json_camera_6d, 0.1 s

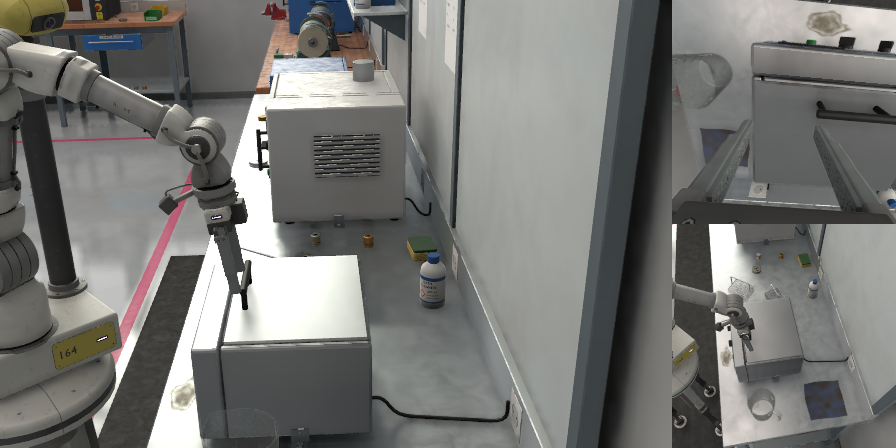R -170 88 1293, 17 90 39, -2 -40 92, 70. Camera 895, -2 -92 -39
{"arm": {"position": [-0.170, 0.088, 1.293], "rotation": [-0.985, 0.165, 0.046, -0.024, -0.395, 0.918], "gripper": 0.070}}

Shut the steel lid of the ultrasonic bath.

{"arm": {"position": [-0.183, 0.065, 1.283], "rotation": [-0.986, 0.160, 0.045, -0.023, -0.398, 0.917], "gripper": 0.080}}
